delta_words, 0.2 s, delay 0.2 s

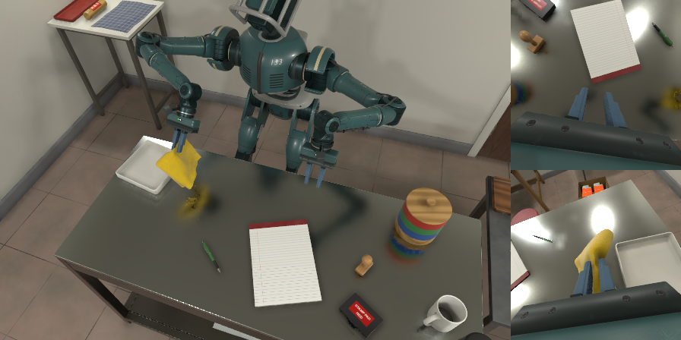R -327 962 888, -31 75 -59, -88 0 47, 13. L 144 962 721, -17 92 -37, -91 1 42, 30. Base. Camera 1162, -4 78 63, 100 5 0

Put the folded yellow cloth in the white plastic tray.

R left 58 down 49 away 20 cw 6 close 6 L right 0 B500500500
